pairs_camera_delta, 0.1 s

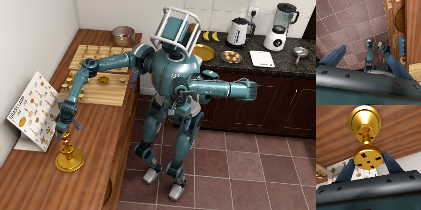R -489 142 1523, -34 62 71, -29 65 -70, 72. L 79 76 1335, -4 73 68, -82 -42 39, 110. Base. Camera 1407, 4 -73 -68

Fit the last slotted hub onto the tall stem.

R: position x=+0 y=+2 z=+2 rotation rx=+0.0 ry=-0.1 rz=+0.1 grip=-10 | L: position x=+0 y=+0 z=+0 | base forward=+0 left=+0 turn_left=+0.0
